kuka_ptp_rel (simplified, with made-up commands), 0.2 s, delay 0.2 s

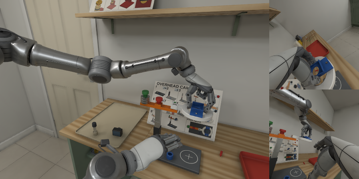R joints 32 17 -49 85 -28 -21 86, 709 77 224, 46 59 -66, 75 14 64, 104, tips 9 -10 133, 25 112 135, 6 113 135, -11 113 131. L joints 64 26 -24 52 46 -70 -1, 878 242 302, -2 -1 -100, -94 35 2, 42, tips 14 -21 134, 25 -79 136, 7 -79 135, -11 -46 60. Torso joints 861. Base. Camera 640 -343 624, -5 92 -38, 100 5 -1

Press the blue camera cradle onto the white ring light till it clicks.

L: PTP_REL {A1 0.05, A2 -0.03, A3 -0.01, A4 -0.13, A5 0.01, A6 0.04, A7 -0.05}
L: GRIP(44.2)
L: SET_thumb({thumb_x -1.0, thumb_y 4.6, thumb_z 0.5})
L: SET_index({index_x 0.0, index_y -2.5, index_z 0.5})
L: SET_middle({middle_x 0.0, middle_y -2.5, middle_z 0.5})
